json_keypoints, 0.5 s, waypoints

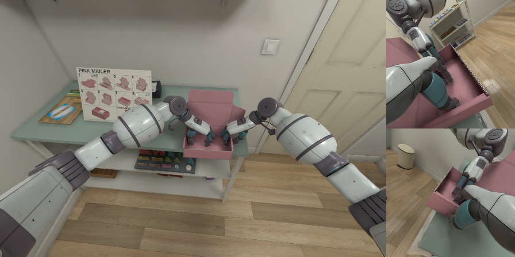R 702 -138 829, 1 3 -100, -2 100 3, 4, tips 22 59 149, 29 83 154, 6 84 153. L 691 27 824, 2 0 -100, -2 100 0, 54, tips 24 -19 154, 29 -94 155, 6 -94 154. Base. Head 6 47. Camera 173 8 1482, 68 7 -73, 10 -99 0
{"right": {"points": [700.6, -141.6, 949.0, 701.9, -150.4, 828.7, 701.5, -126.3, 829.4], "thumb": [22.2, 58.9, 149.1], "index": [29.5, 82.9, 153.6], "middle": [5.6, 83.9, 153.3]}, "left": {"points": [689.4, 26.6, 944.2, 690.6, 63.9, 824.3, 692.3, -10.1, 824.2], "thumb": [23.9, -19.5, 153.9], "index": [29.3, -94.1, 154.8], "middle": [6.0, -93.8, 154.1]}, "base": [0.0, 0.0, 0.000], "head": [0.101, 0.818]}

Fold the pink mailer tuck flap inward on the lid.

{"right": {"points": [758.8, -174.9, 946.5, 759.2, -184.0, 826.4, 758.9, -164.0, 826.6], "thumb": [23.8, 71.2, 143.6], "index": [29.9, 71.2, 149.7], "middle": [5.7, 78.4, 151.1]}, "left": {"points": [697.4, -7.9, 943.5, 741.5, 24.4, 830.9, 742.8, -46.9, 833.5], "thumb": [21.1, -22.0, 153.0], "index": [30.3, -93.3, 154.8], "middle": [6.0, -94.5, 154.2]}, "base": [0.1, 0.2, 0.000], "head": [0.097, 0.816]}
